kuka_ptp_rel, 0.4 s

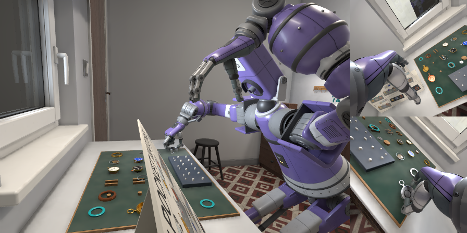R joints 120 83 -78 135 -110 62 -143, 466 -243 794, 0 0 -100, 94 34 0, 24, tips 17 20 107, 17 73 108, 6 44 68, -10 40 61. L joints 160 60 -67 105 92 -108 44, 474 266 1090, 0 0 -100, -100 0 0, 96, tips 15 12 123, 21 -106 124, 4 -106 125, -13 -107 122. Torso joints 214. Base. Camera 675 716 1114, -21 -96 -15, -98 21 3

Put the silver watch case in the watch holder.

R: PTP_REL {A1 1.10, A2 -0.57, A3 1.21, A4 0.18, A5 1.53, A6 1.79, A7 0.21}
R: GRIP(8.8)
R: SET_thumb({thumb_x 0.4, thumb_y 2.0, thumb_z -0.9})
R: SET_index({index_x 0.8, index_y -3.2, index_z -1.8})
R: SET_middle({middle_x 0.0, middle_y 0.1, middle_z -4.2})
R: SET_ring({ring_x 0.0, ring_y 1.3, ring_z -3.0})
